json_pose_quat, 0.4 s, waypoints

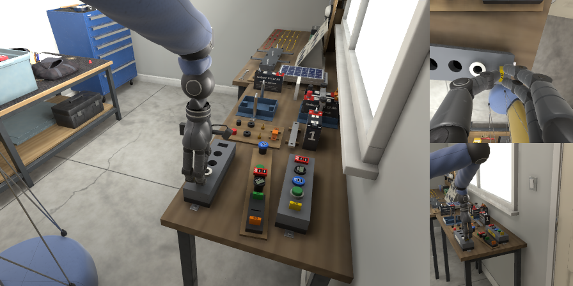R 465 -669 93, -5 -2 -100, -92 -40 5, 2, tips 0 -12 175, 15 12 177, -15 11 178. Base. Camera 60 -1063 585, 63 53 -56, 64 -77 0
{"arm": {"position": [0.465, -0.669, 0.093], "rotation": [0.024, 0.836, -0.548, -0.014], "gripper": 0.002, "thumb": [0.000, -0.012, 0.175], "index": [0.015, 0.012, 0.177], "middle": [-0.015, 0.011, 0.178]}, "base": [0.000, 0.000, 0.000]}

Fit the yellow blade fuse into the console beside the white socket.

{"arm": {"position": [0.464, -0.668, 0.074], "gripper": 0.000, "thumb": [0.000, 0.024, 0.152], "index": [0.015, -0.017, 0.162], "middle": [-0.015, -0.019, 0.161]}}
